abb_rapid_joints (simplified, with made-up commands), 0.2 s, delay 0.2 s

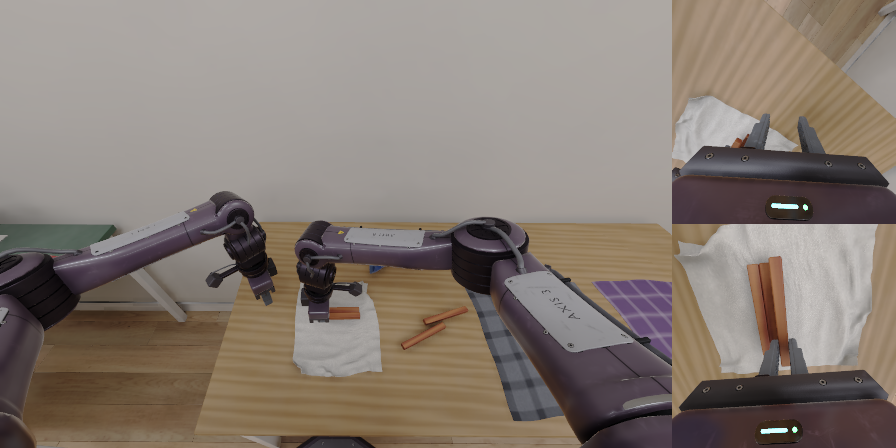R joints 76 3 -103 74 -73 -10 70, 446 41 872, -1 -1 -100, -100 -1 1, 13. L joints 70 41 -83 91 -84 -16 79, 482 192 923, 0 0 -100, 86 50 0, 40. Torso joints 820. Base. Head 0 45. Camera 139 3 1533, 70 0 -71, 0 -100 0
T_ROB_R: MoveAbsJ [75.7,2.8,-103.0,73.5,-73.1,-9.9,70.5], v10, fine, tool0;
T_ROB_R: g_MoveTo 13.3;
T_ROB_L: MoveAbsJ [69.6,41.2,-82.5,91.5,-84.0,-15.5,78.8], v10, fine, tool0;
T_ROB_L: g_MoveTo 40.0;
Set_torso [820.2];
Set_base [0.0,0.0,0.0];
Set_head [-0.1,45.0];

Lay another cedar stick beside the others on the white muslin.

T_ROB_R: MoveAbsJ [73.6,1.8,-104.2,70.3,-70.6,-10.5,68.6], v80, fine, tool0;
T_ROB_R: g_MoveTo 24.4;
T_ROB_L: MoveAbsJ [69.6,41.2,-82.5,91.5,-83.9,-15.5,78.7], v10, fine, tool0;
Set_head [0.0,45.0];
